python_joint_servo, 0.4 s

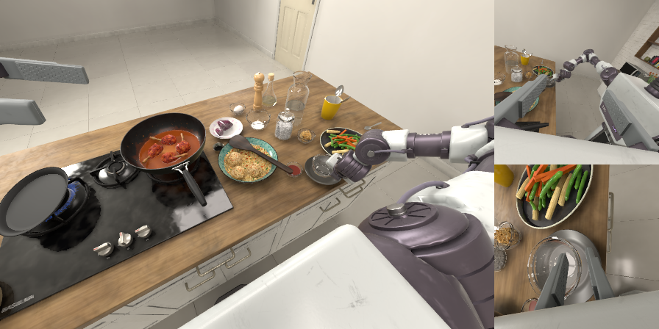R joints 32 91 -67 119 -46 -52 5, 354 -571 899, 36 -49 -80, -93 -28 -24, 30. L joints 82 48 -39 108 -53 53 -84, 408 65 1381, -28 -94 -19, -96 26 14, 104. Torso joints 787. Camera 122 -38 1493, 56 -30 -77, -47 -88 0
right.servo_j([0.558, 1.581, -1.172, 2.082, -0.811, -0.908, 0.085])
right.gripper.move(0.030)
left.servo_j([1.427, 0.843, -0.680, 1.884, -0.922, 0.922, -1.468])
left.gripper.move(0.104)
torso.move(0.787)

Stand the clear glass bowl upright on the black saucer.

right.servo_j([0.659, 1.675, -1.029, 2.226, -1.148, -0.834, 0.290])
